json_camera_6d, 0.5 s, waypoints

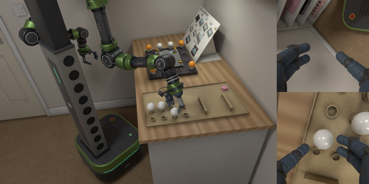R 184 73 1046, 12 78 61, -48 -49 73, 48, tips 0 -33 145, 12 32 147, -12 32 147. L -357 -247 1635, 41 54 74, -65 74 -19, 46, tips 0 32 145, 12 -31 147, -12 -30 147. Base. Camera 1594, -12 -79 -61
{"right": {"position": [0.184, 0.073, 1.046], "rotation": [-0.870, 0.382, -0.313, -0.478, -0.493, 0.727], "gripper": 0.048, "thumb": [0.000, -0.033, 0.145], "index": [0.012, 0.032, 0.147], "middle": [-0.012, 0.032, 0.147]}, "left": {"position": [-0.357, -0.247, 1.635], "rotation": [0.647, 0.400, -0.649, -0.646, 0.740, -0.187], "gripper": 0.046, "thumb": [0.000, 0.032, 0.145], "index": [0.012, -0.031, 0.147], "middle": [-0.012, -0.030, 0.147]}, "base": [0.000, 0.000, 0.000]}

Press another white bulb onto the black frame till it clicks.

{"right": {"position": [0.186, 0.096, 1.063], "rotation": [-0.871, 0.374, -0.319, -0.478, -0.491, 0.728], "gripper": 0.048, "thumb": [0.000, -0.033, 0.146], "index": [0.012, 0.032, 0.147], "middle": [-0.012, 0.032, 0.147]}, "left": {"position": [-0.357, -0.247, 1.635], "rotation": [0.647, 0.400, -0.649, -0.646, 0.740, -0.187], "gripper": 0.046, "thumb": [0.000, 0.033, 0.146], "index": [0.012, -0.031, 0.147], "middle": [-0.012, -0.031, 0.146]}, "base": [0.000, 0.000, 0.000]}
